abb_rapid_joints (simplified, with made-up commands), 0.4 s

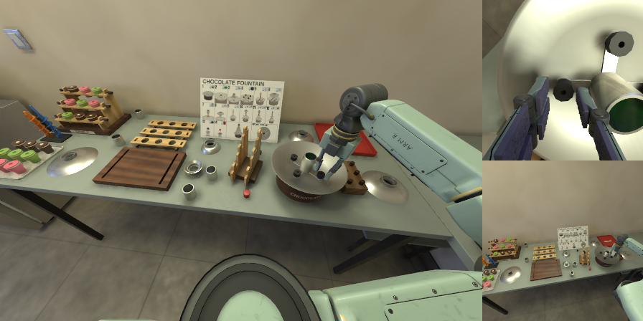R joints 84 102 -77 106 -74 98 66, 633 -228 135, 0 0 -100, 66 75 0, 31. Torso joints 616. Base. Camera 237 10 548, 70 9 -71, 12 -99 0
MoveAbsJ [84.1,102.4,-77.5,106.2,-74.5,98.3,65.9], v10, fine, tool0;
g_MoveTo 31.3;
Set_torso [616.4];
Set_base [0.0,0.0,0.0];

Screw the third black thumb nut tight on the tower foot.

MoveAbsJ [84.1,101.9,-77.6,106.8,-75.3,98.0,17.2], v10, fine, tool0;
Set_torso [617.9];
Set_base [0.0,-0.1,0.0];
